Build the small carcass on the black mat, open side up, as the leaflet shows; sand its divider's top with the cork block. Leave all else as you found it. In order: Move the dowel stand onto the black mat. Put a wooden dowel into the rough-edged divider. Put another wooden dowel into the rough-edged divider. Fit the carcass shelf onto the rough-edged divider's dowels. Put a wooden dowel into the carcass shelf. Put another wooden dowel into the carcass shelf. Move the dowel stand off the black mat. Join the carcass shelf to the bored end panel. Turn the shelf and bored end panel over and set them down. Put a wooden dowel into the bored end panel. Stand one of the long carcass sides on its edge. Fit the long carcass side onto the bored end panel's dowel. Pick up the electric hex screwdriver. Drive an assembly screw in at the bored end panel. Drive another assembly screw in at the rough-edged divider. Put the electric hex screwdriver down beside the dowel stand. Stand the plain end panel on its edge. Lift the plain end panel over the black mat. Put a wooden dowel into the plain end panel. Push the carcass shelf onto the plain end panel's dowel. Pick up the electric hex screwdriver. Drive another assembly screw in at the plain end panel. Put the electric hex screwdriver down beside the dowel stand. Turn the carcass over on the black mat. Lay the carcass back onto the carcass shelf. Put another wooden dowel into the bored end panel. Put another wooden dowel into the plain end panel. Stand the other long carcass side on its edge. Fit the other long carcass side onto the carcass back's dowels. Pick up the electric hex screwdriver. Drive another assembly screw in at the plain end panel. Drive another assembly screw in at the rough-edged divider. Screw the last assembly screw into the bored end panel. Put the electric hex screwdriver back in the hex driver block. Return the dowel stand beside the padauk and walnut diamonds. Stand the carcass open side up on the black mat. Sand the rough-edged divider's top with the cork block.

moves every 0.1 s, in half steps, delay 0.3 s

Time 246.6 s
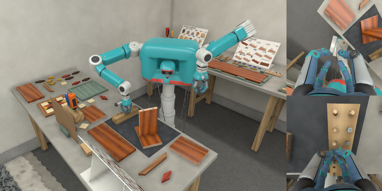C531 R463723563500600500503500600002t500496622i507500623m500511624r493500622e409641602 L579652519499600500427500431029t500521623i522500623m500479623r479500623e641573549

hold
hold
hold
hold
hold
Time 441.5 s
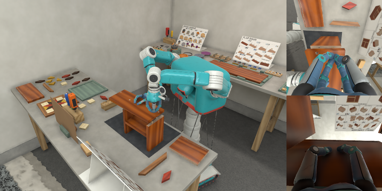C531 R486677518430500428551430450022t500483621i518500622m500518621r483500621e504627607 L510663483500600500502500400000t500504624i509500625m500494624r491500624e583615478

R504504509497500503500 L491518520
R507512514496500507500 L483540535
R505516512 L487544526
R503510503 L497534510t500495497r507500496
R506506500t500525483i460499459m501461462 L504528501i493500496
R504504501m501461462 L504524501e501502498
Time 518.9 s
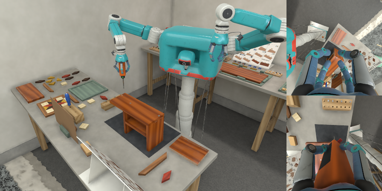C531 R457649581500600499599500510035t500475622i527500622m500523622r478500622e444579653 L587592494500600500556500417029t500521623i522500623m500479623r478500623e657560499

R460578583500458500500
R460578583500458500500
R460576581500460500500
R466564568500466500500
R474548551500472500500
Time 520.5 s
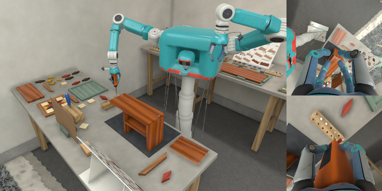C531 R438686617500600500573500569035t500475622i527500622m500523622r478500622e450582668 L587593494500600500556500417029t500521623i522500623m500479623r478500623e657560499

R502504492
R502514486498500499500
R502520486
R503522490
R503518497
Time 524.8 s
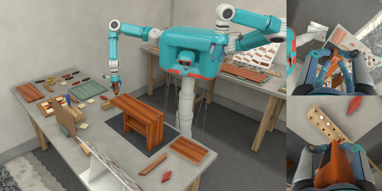C531 R439701613500600500573500569039t500473622i529500623m500525623r476500623e443591658 L587593494500600500556500417029t500521623i522500623m500479623r478500623e657560499

Rt500493501i507500500
Rm500508500r491500500
hold
hold
hold
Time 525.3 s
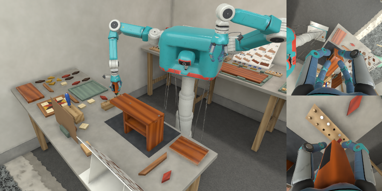C531 R439701613499600500573500569058t500464623i536500623m500535623r465500623e443591658 L587593493500600500556500417029t500521623i522500623m500479623r478500623e657560499

hold
hold
hold
hold
hold
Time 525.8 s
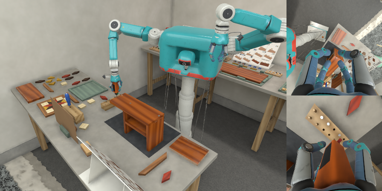C531 R439701613499600500573500569060t500464623i537500623m500537623r463500623e443591658 L587593493500600500556500417029t500521623i522500623m500479623r478500623e657560499

hold
hold
hold
hold
hold
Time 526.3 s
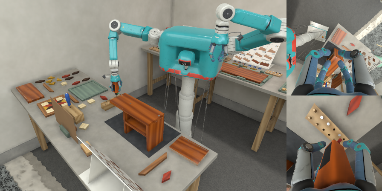C531 R439701613499600500573500569060t500464623i537500623m500537623r463500623e443591658 L587593493500600500556500417029t500521623i522500623m500479623r478500623e657560499

hold
hold
hold
hold
hold
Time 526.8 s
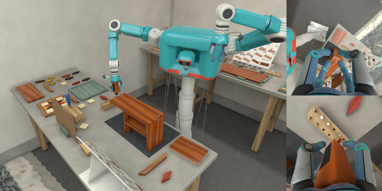C531 R439701613499600500573500569060t500464623i537500623m500537623r463500623e443591658 L587593493500600500556500417029t500521623i522500623m500479623r478500623e657560499

hold
hold
hold
hold
hold
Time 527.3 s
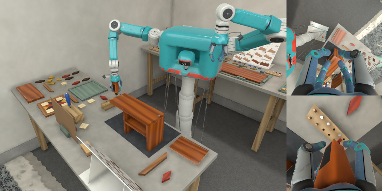C531 R439701613500600500573500569060t500464623i537500623m500537623r463500623e443591658 L587593493500600500556500417029t500521623i522500623m500479623r478500623e657560499

hold
hold
hold
hold
hold
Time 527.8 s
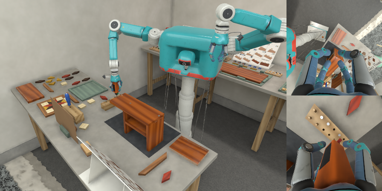C531 R439701613500600500573500569060t500464623i537500623m500537623r463500623e443591658 L587593493500600500556500417029t500521623i522500623m500479623r478500623e657560499

hold
hold
hold
hold
hold
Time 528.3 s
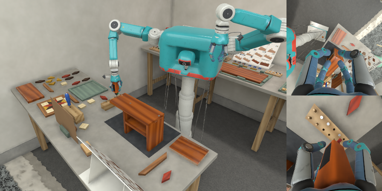C531 R439701613500600500573500569060t500464623i537500623m500537623r463500623e443591658 L587593493500600500556500417029t500521623i522500623m500479623r478500623e657560499

hold
R500488500 L494530498500504500500t500503500i503500500m500497500r498500500
R500472500 L487564493500508500500t500511500i511500500m500489500r489500500
R500454500 L483594487500510500500t500519500i519500500m500481500r481500500
R502438501 L481614487500514500500t500517500i517500500m500483500r482500500
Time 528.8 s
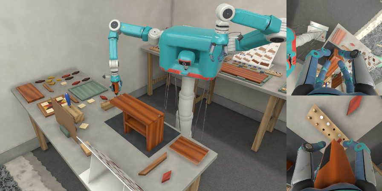C531 R439701613500600500573500569060t500464623i537500623m500537623r463500623e444590658 L587593493500600500556500417029t500522623i522500623m500479623r478500623e657561498

R503416497 L481622487500514500500t500510500
R508396492 L479622486500514500500
R525396474 L479620486500514500500
R545408454 L479622486499516502500e478552480
R557422440 L479622484498516501500m500499500
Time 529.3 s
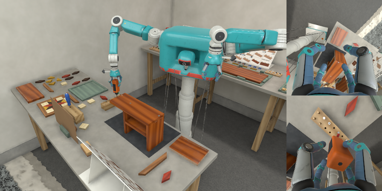C531 R439684613499600500573501569060t500464623i537500623m500537623r463500623e450582668 L582623490500600500546500411067t500541623i540500623m500460623r459500623e654574492

R562430436 L479620484498514499500
R563432432 L479620484500514500500
R564436428 L479622486499514502500
R560450419 L479620486499514502500
R555466409e468500394 L479620484500514500500
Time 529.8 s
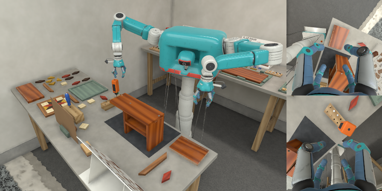C531 R453661599499600500573501569060t500464623i537500623m500537623r463500623e449580664 L576657486500600500533500406069t500541623i541500623m500459623r458500623e646591486

R547484399e474500378 L479622484498514499500
R541496397 L479622486498514499500
R535500412 L481620487500514500500e454572511
R528500433 L481616487499514502500
R515500467 L484596490498512501500
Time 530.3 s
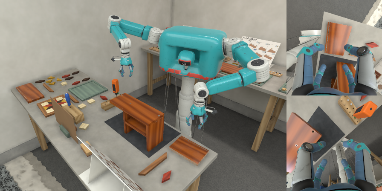C531 R468652574500600500573500569060t500464623i537500623m500537623r463500623e441581635 L570692482500600500520500402069t500541623i541500623m500459623r458500623e635611486

R506498491 L487576495498510501500
L493538496
hold
hold
hold
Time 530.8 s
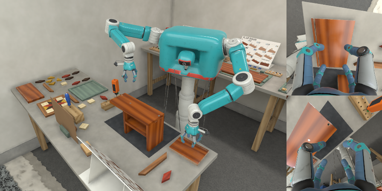C531 R473652561500600500573500569060t500464623i537500623m500537623r463500623e441582624 L565719479500600500508500400069t500541623i541500623m500459623r458500623e626626490

hold
hold
R499498504
R498498506
R501498504
hold
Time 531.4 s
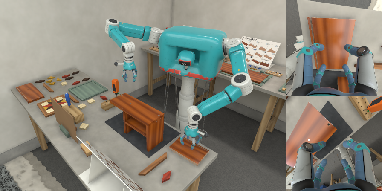C531 R473652561500600500573500569060t500464623i537500623m500537623r463500623e441582625 L565719479500600500508500400069t500541623i541500623m500459623r458500623e626626490

hold
L500512506
L499528510
L500544515501500498500
L500548515
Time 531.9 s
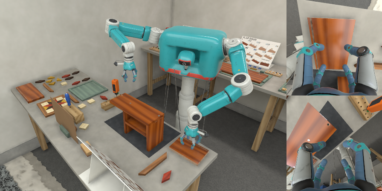C531 R473653562500600500573500569060t500464623i537500623m500537623r463500623e441582625 L565721479500600500509500400069t500541623i541500623m500459623r458500623e626627490

L501544513
L500532506
L501522504
L501514502
hold
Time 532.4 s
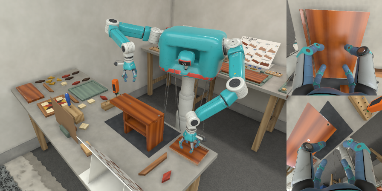C531 R473653562500600500573500569060t500464623i537500623m500537623r463500623e441582625 L565733482501600500509500400069t500541623i541500623m500459623r458500623e622635494

hold
hold
L503514503
L505512503498500499500
L509512498
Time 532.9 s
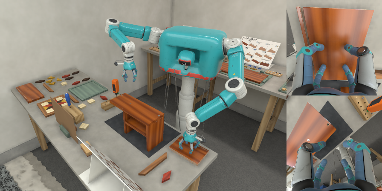C531 R473652562500600500573500569060t500464623i537500623m500537623r463500623e441582625 L565733482500600501508501400069t500541623i542500623m500458623r458500623e622636495

L515512491
L523514483
L529514475i501500501
L535514470
L535514468m500504501r501500501
L535514468i504500502m500505501r502500501
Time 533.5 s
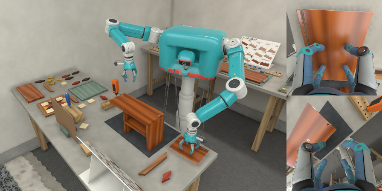C531 R473653562500600500573500569060t500464623i537500623m500537623r463500623e441582625 L566733480499600501508501400072t500541623i540500622m500455623r457500623e624636494

L535514470i505500502m500507501
L535514470i506500501r503500500
L535514468i507500501m500508500r504500500
L534514472i508500501m500509500
L531514477r503500500
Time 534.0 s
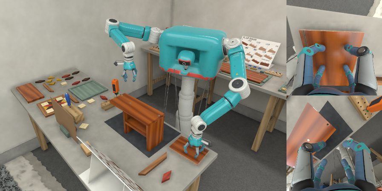C531 R473652562500600500573500569060t500464623i537500623m500537623r463500623e441582625 L572733473499600501509501400073t500541623i538500623m500454623r456500624e627635493

L523514481i507500501m500509500r503500500
Li507500501
hold
hold
hold
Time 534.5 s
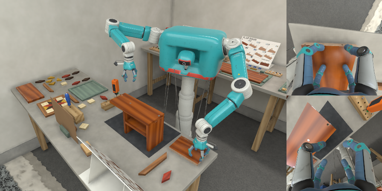C531 R473652562500600500573500569060t500464623i537500623m500537623r463500623e441582625 L577733468500600501509501400070t500541623i541500623m500457623r459500623e629635493

L511514499496500499500m500507500
L521514497494500498500r501500500
L536514495
L549514494i503500501r499500500
L555514496i497500500
L544514499i495500499m500501501
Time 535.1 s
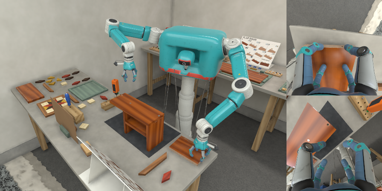C531 R473653562500600500573500569060t500464623i537500623m500537623r463500623e441582625 L579733467499600500509500400066t500541623i546500624m500461622r459500623e631635493

L527514501m500499501
Lm500497502r503500500
Lm500495502r504500500
Lm500494502
L514514502499502496500m500492502r505500500
